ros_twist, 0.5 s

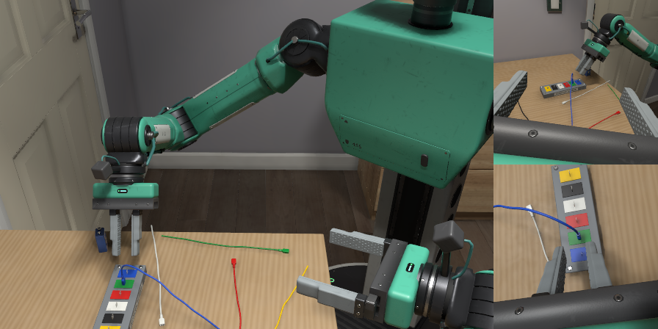R 608 -279 78, 45 37 -81, 62 -79 -1, 24. L 553 99 243, 21 -97 -7, -97 -20 -13, 110. Camera 969 323 699, -64 -54 -55, -64 77 -1

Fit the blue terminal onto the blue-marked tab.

right_twist: {linear: {x: 0.044, y: 0.024, z: -0.057}, angular: {x: 0.00, y: 0.00, z: 0.00}}
right_gripper: {position: 0.024}
left_twist: {linear: {x: -0.001, y: 0.000, z: 0.000}, angular: {x: 0.00, y: 0.00, z: 0.00}}
left_gripper: {position: 0.110}
